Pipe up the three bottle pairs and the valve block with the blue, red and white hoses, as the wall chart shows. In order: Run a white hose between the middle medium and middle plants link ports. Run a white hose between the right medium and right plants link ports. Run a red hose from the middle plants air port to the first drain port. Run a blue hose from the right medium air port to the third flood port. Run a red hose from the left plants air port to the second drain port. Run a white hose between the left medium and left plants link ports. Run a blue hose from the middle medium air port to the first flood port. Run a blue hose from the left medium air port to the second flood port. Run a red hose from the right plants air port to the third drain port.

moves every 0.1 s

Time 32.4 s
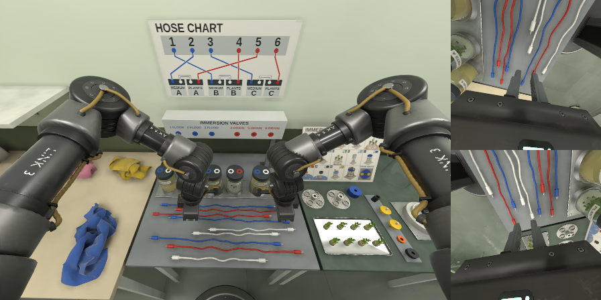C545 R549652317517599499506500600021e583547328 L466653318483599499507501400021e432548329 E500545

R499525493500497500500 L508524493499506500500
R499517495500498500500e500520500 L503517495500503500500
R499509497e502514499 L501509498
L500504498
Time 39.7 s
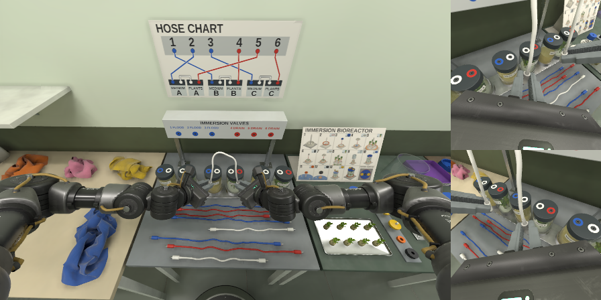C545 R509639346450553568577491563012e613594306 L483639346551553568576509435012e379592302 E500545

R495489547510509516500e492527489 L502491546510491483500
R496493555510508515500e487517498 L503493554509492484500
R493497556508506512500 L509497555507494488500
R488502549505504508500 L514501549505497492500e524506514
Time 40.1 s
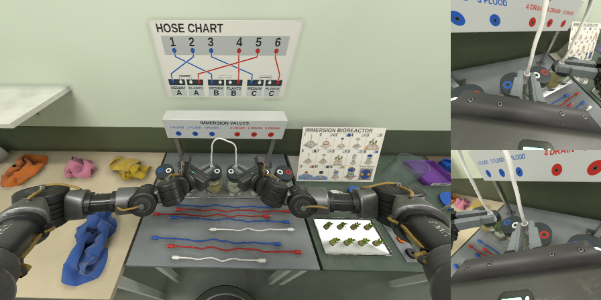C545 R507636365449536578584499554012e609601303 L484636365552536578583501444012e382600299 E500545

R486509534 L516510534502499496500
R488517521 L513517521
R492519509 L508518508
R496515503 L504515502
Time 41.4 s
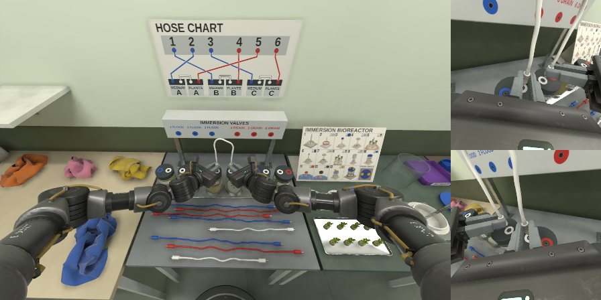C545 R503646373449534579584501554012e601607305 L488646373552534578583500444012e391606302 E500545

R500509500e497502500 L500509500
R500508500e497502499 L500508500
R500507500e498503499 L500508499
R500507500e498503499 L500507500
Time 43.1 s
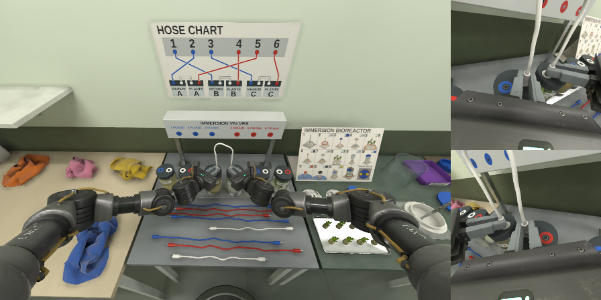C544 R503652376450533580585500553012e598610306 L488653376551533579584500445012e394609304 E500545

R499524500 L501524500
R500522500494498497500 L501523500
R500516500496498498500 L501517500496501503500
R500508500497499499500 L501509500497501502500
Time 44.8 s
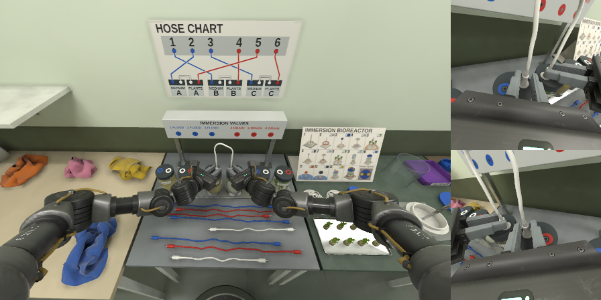C545 R503651373449533579584501554021e599609303 L488651373552533579583500445021e393608301 E500545

R512494479499499499500e518495495 L486494480499501502500
R518490470499498497500e526492491 L481490471499502503500
R519489465498497496500e528490489 L480488466498503504500
R520489463496496493500e530485490 L479489463497504506500
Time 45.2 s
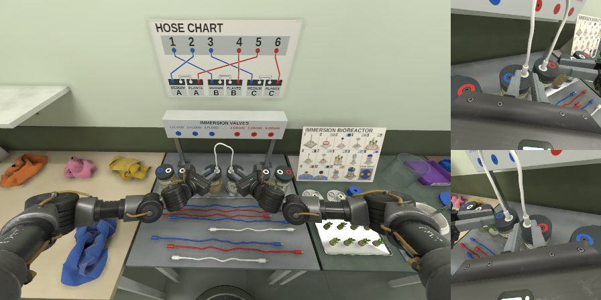C545 R509647363449536578583499555021e608607300 L482648364553536577582502443021e384605297 E500545

R521491462495494491500e532480492 L478491462495506509500
R523493462493492488500e533472495 L480493462493508512500
R524495463492490486500e531463500 L483494464492509515500
R526497468491489484500e527455505 L490497467491510516500
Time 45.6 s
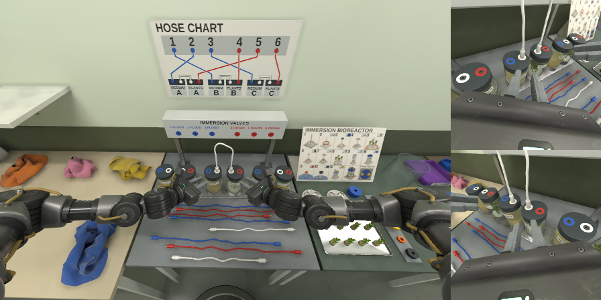C545 R518644349448550570577492563021e620597298 L475644349554549569576508435021e373595294 E500545

R526500473491489483500e519451511 L495499473491511517500
R525503480490490483500 L500502480491511517500
R525504484490489483500 L503504485491511518500
R525505487490489483500 L505506487491511518500e531458541
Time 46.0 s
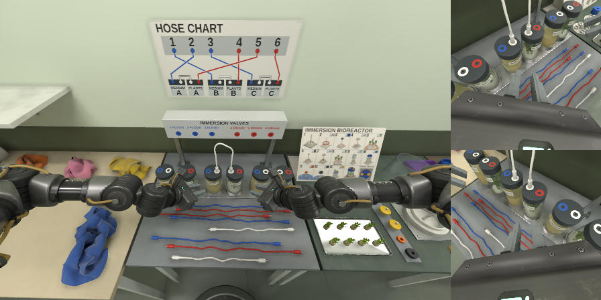C545 R527644340452567556564484575021e625579303 L474645340550567555563515424021e374582304 E500545

R525506488490489483500 L507505489491511518500
R525507488490490483500 L508506489490510518500
R525508489490490482500 L508507489490510518500
R526509489490490482500 L508509489490510518500
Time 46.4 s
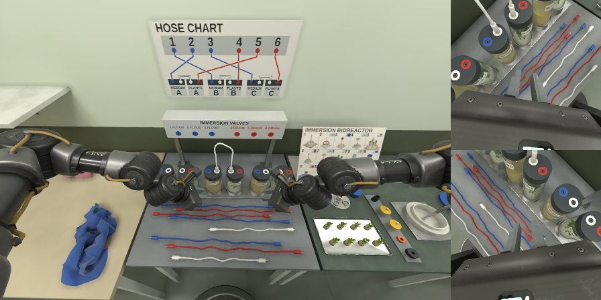C545 R536647335461583541549482585021e623566308 L477647336539583539548518414021e389568318 E500545

R526509489490489482500 L509509489491511518500
R527511487489489482500 L509510487491511518500
R527511486490490483500 L510511486491510517500
R529513484490490483500e484485512 L511513485491510517500
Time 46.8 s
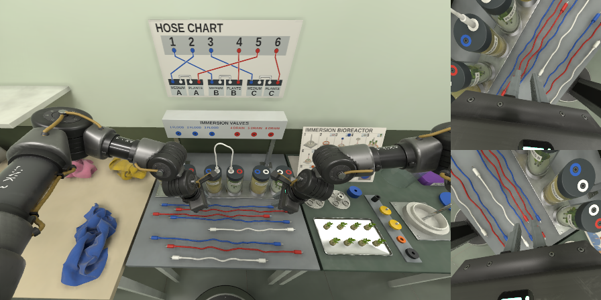C545 R546651330477594525533484593021e619559312 L480651331524594524531516406021e408561326 E500545

R530515484491489483500 L511515484491510517500
R530518484491489483500 L511517484491510517500e558497507
R530522484490490483500 L511521484491510517500
R528530485490490483500 L511529484491511517500
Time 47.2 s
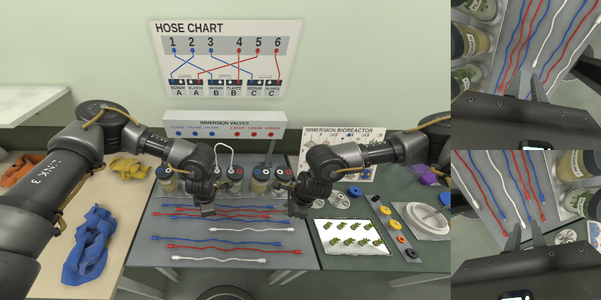C545 R558657324496599511516490598021e614557316 L485657325504599511515510402021e429560329 E500545

R526538486491490484500 L510537484492511516500
R519541491493491486500 L507542488493509513500
R513541494494493489500 L504542492495506510500
R506535498496496493500 L501535496497504507500
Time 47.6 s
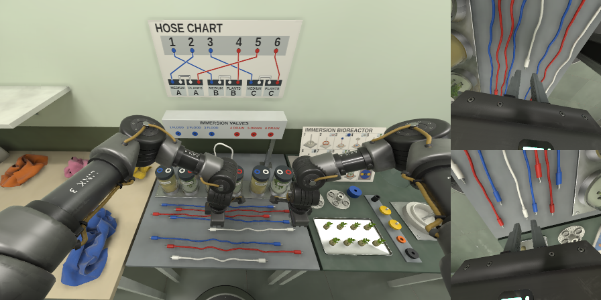C545 R566672321513599501503498600021e604566320 L487672320487599501502501400021e446570327 E500545

R502525499498498496500e491526499 L500525498498503504500
R500513500e498518497 L500513499
R500505500500499499500
hold
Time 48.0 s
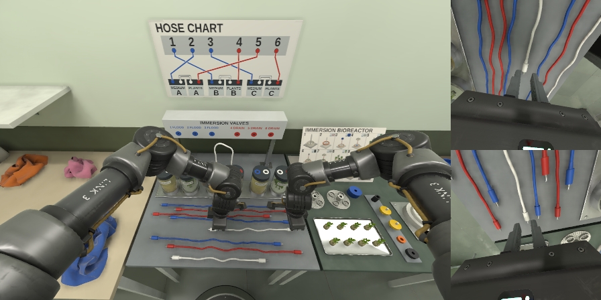C545 R567679320517599500501500600021e603573320 L488679320483599499499499400021e451575325 E500545

hold
hold
R502507500500500496500 L497507500500499505500
R504515500500499492500 L495516500500498509500
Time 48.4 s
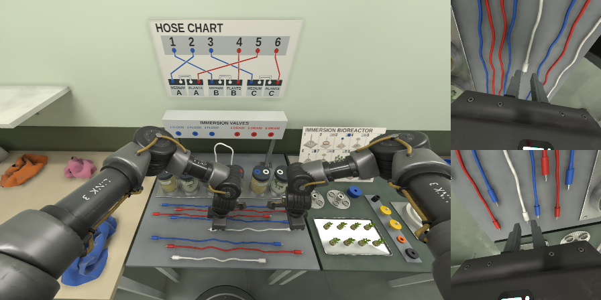C545 R567679321519598500501500600021e602573320 L487679320482598500500499400021e452576325 E500545

R505524499500499489500 L494524499500498511500
R505527500500499489500 L494527500500499510500
R504526500500499492500 L494526500501499508500
R502522500500499495500 L496523500501499506500
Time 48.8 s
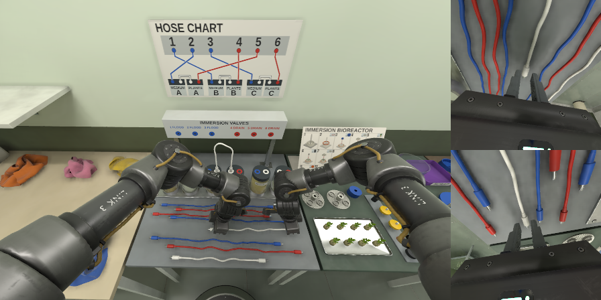C545 R568688320531595500500501600021e591582322 L485688320470595499501499400021e461584320 E500545

R502517500501499497500 L498516500
R501512499 L500511499
R500506500 L500505500
L500503500
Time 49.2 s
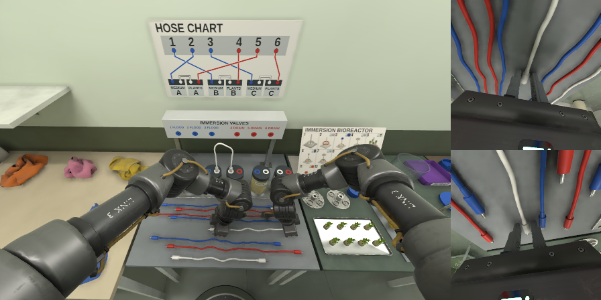C545 R569694320534594501499500600021e588586321 L484694320466594499502500400021e464588317 E500545

R499501500500500500479 L500501500500500500479
hold
hold
hold
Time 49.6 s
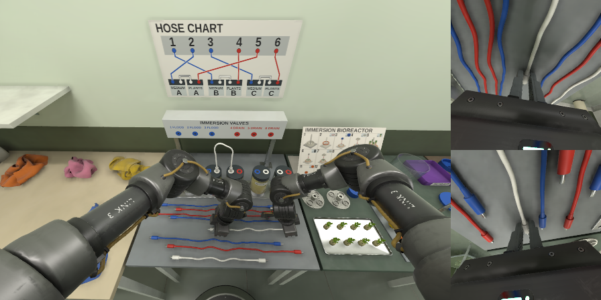C545 R569694321534594501498500600012e588586321 L485694320466594499502500400012e464588317 E500545

hold
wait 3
R498489501501501502500 L503490500500500499500
R495477501501502503500e507482504 L508477500501499497500
R493467501503503505500e514474504 L514467501503498495500
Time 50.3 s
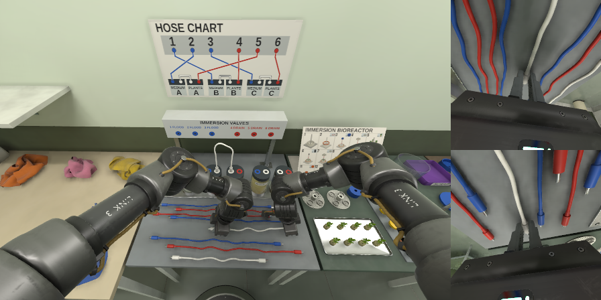C545 R568690320533595501500499600012e590583322 L486690320467595500503500400012e463585318 E500545

R492465499504505508500e520473501 L517465500504496492500
R491464499506506511500 L522464499506494489500
R491463500507508514500 L526463500507492486500
R492466501508508515500 L528466500508492485500
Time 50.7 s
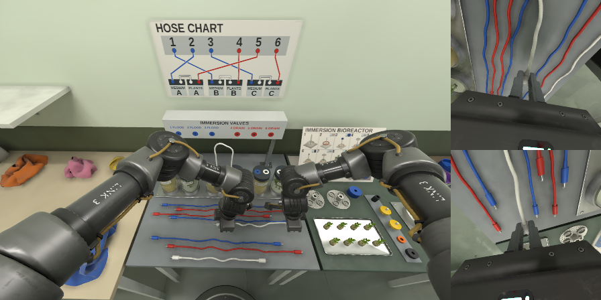C545 R566678321523597505506493600012e600573321 L493678320478597504509506401012e458576323 E500545

R493468502509509517500 L528469502508492484500
R494471503509509517500 L528471503509492483500
R496473505509509517500 L527473505509491483500
R497476507509509517500 L526475506509491483500
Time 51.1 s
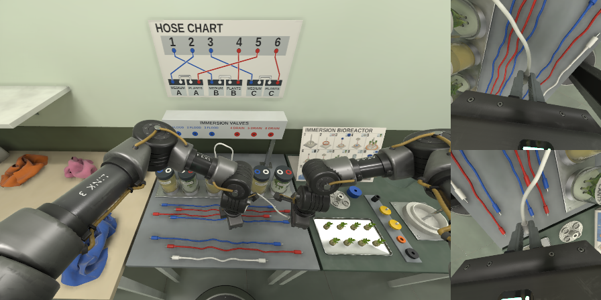C545 R563665322500599516522484596012e616566313 L504665321500599516524515404012e453570326 E500545

R498477508509509517500 L526477508509491483500
R500479509509509517500 L526478510509492483500
R500480511509509517500 L526479511509492483500e492496502
R501481512509509517500 L524481512509491483500e493497502
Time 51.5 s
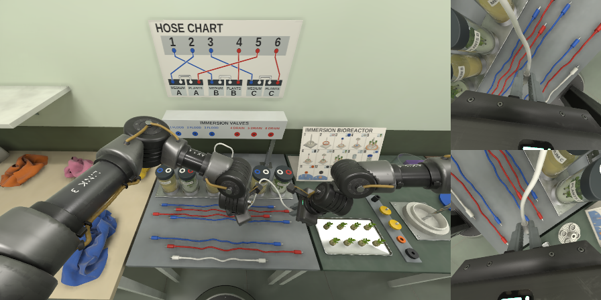C545 R563657325481594529538480590012e633565299 L514657325519594528539519410012e449568327 E500545

R501481512509509517500 L524482512509491483500
R502482512510509517500 L524483513509491483500
R502482514510509517500 L524482514509492483500
R503483515510509517500 L524483515509492483500
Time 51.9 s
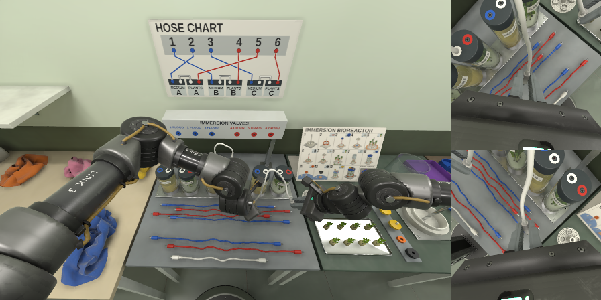C545 R563650330466584543553480582012e644567283 L524649330535584542553519418012e447569327 E500545

R503483516509509517500e516503468 L523484516509492483500
R503484517509509517500e512503473 L522484517509491483500
R502484518509509517500 L521484519509491483500
R502484521510510517500 L521484521510491483500
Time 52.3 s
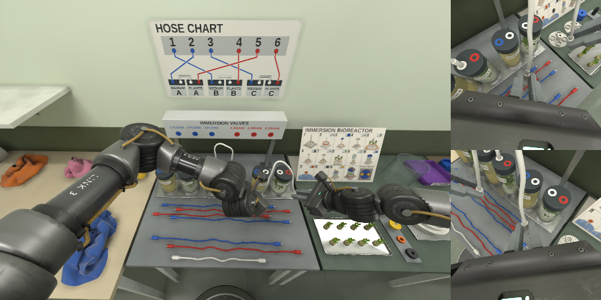C545 R564644337455569557567484573012e649569273 L533644337546569556567515427012e445574327 E500545

R503484523510510516500 L519485524510492484500e501497501
R503486528510509517500 L517485528509492483500e506487502
R503487534510509517500 L514487535509492483500e513480502
R502490545509509516500 L510490545509492484500e517479501
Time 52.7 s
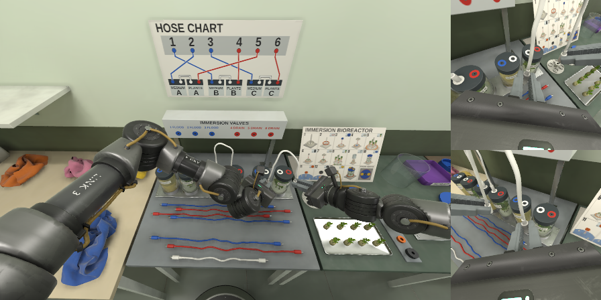C545 R565638347449550570578492562012e649573270 L539638347551550569577508437012e447571327 E500545

R499493554508509515500 L507492554509492485500e515488499
R493497554506506511500 L509495554507495488500e507507497
R488501549505504508500 L512501548504497492500e503523495
R487510535 L512510534502499496500e503531493
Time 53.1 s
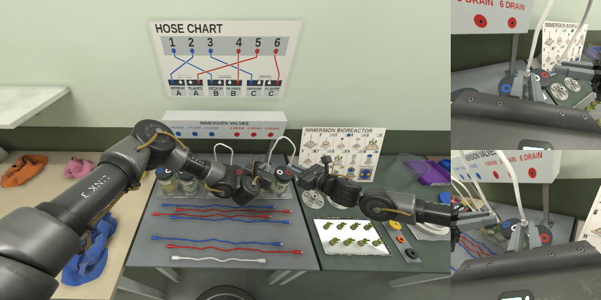C545 R563637367449535578584500555012e643580279 L543637367552535578583501444012e450572326 E500545

R489518521 L510517520e506531492
R494519509500501500500 L507519508e504526492
R497516503 L504516503e504520494
L501509500500500500500e501511496
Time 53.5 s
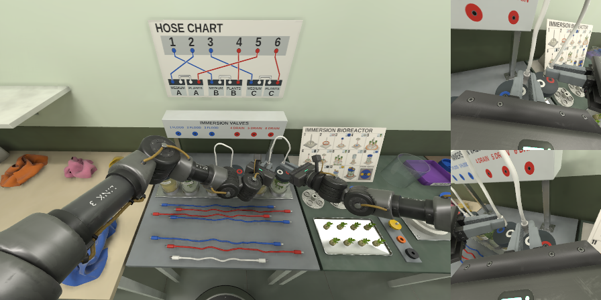C545 R561643373449534579584501554012e638585285 L545643373552534578583500444012e452582323 E500545

R499504499
hold
hold
hold
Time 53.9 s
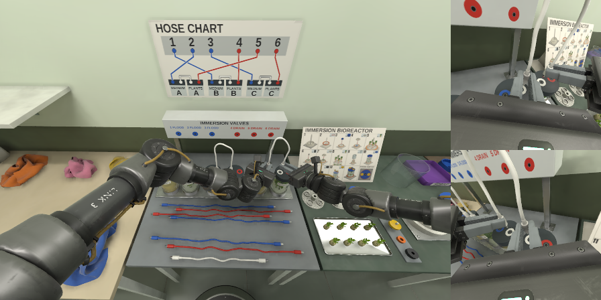C545 R561644373449534579584501554012e638586285 L546644373552534578583500444012e452583323 E500545

R500504500 L500504500
R500508499 L499508500e499510497
R500511499 L498511500e498514496
R499510500 L499510500e498514495
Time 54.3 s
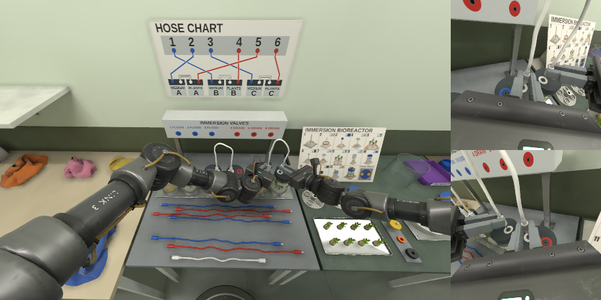C545 R561647372449534579584501554012e637587285 L545646373552534578583500445012e452586322 E500545

R499509500 L500509500
R499509500 L500509500
R500510499499500499500 L500510499
R500511500 L500511499499500501500e500511496
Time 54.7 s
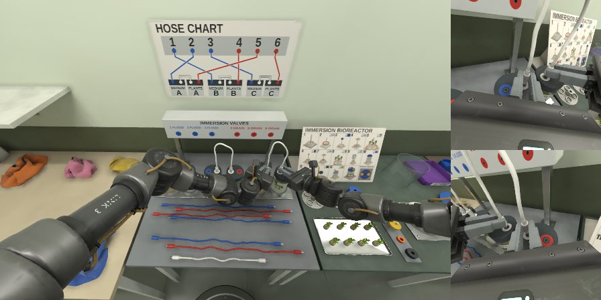C545 R561650373449534579584500554012e636590286 L545650373552533579583500445012e452590320 E500545

R500515500497500498500 L500514500498500502500e499514494
R501521500496500498500 L500520500496501502500e497517493
R501528500494500497500 L500525500495501503500e500514493
R501534500493500496500 L500528500e502512494
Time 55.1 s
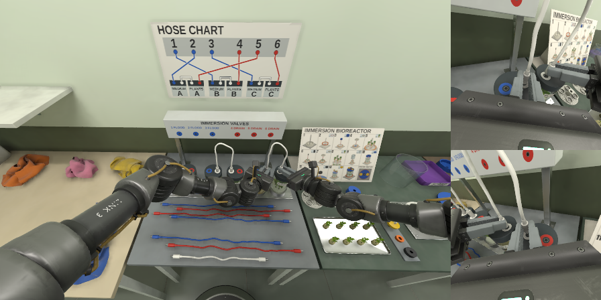C544 R562650375450532580585500553012e636591288 L546652376552533579584499445012e453594321 E500545

R500535500 L500529500494501505500
hold
hold
R502507508499500500500 L502506508499500500500
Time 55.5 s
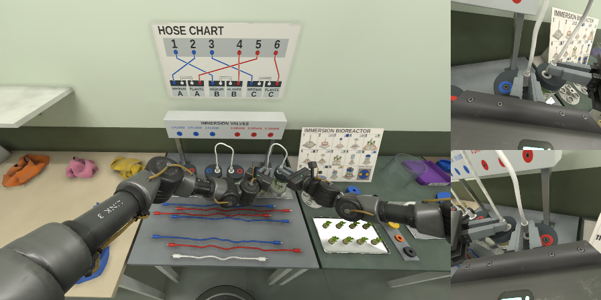C544 R562650376450531581585499553012e635592289 L546653376552533579584500445012e454595321 E500545

hold
hold
hold
hold
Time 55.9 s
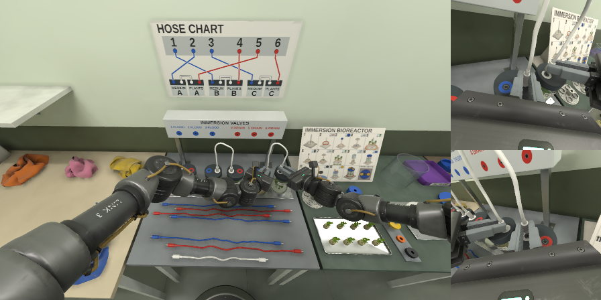C545 R561649375450530581585499553012e635592287 L546652374552533578583499445012e452595320 E500545

R501507504 L502506508
R501506503498500499500 L502506508500500501510
R501505502496500498500 L502506508500500501509
R501503500495499498500
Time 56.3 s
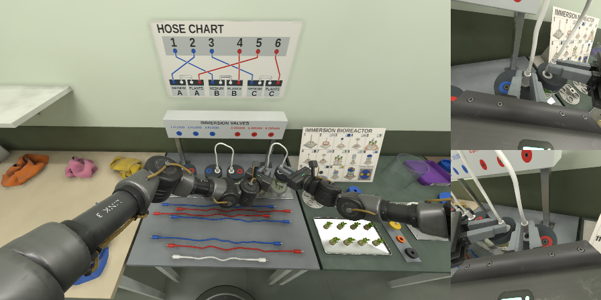C545 R561650374450533580585500553012e635591286 L546653375552534578583500445021e452595319 E500545

R502498499496499498500
R502493499
R500489499
R498489500 L499500499
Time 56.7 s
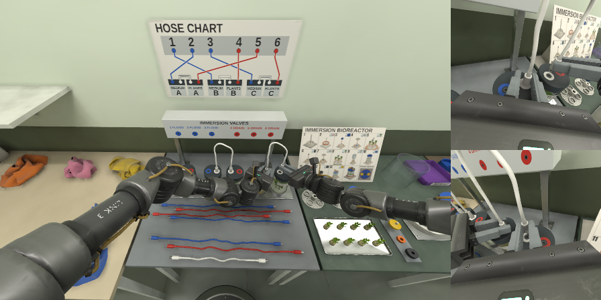C545 R561647373450536579585500553012e636588285 L546653375552534579583500445021e453595318 E500545

R498493500
R499496501
R500498500
hold
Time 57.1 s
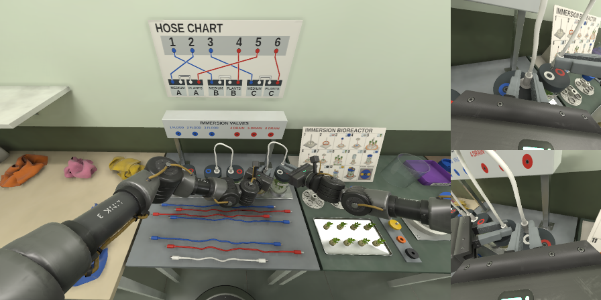C545 R561645373450536579585500553012e637587285 L546654375552534578583500445021e453595317 E500545

hold
hold
hold
R498502498500500501500
R498503496501500501500
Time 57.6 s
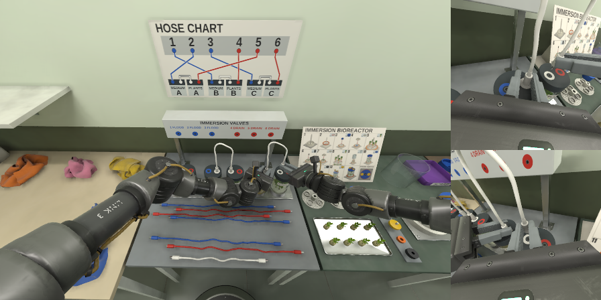C545 R561645373450535579585500553012e637587285 L546654375552534578583500445021e453595317 E500545

R498506496e497503501
R499508498
R499509500
R500509500
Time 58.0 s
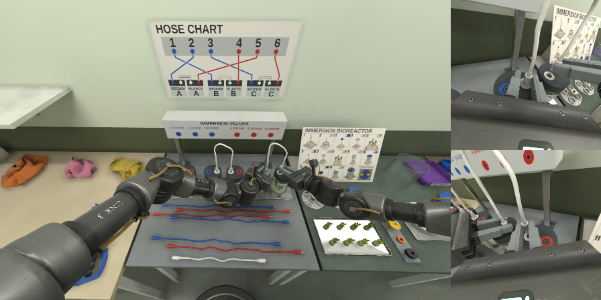C545 R561649372450534579585500553012e636589285 L546654375552534578583500445021e453595317 E500545

R500508500
R500507500
R500508500499500500500
R500510500498499499500
